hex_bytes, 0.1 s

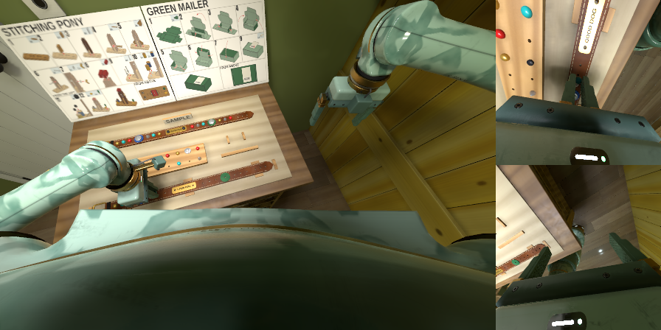R 242 370 298, 0 100 -1, 100 0 0, 110. L -292 501 129, 0 100 -1, 27 -1 -96, 12. Base. Camera 1398, 0 92 40, 100 0 0

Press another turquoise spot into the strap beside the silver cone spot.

800800800800800800000800807850800800800FFF800800800
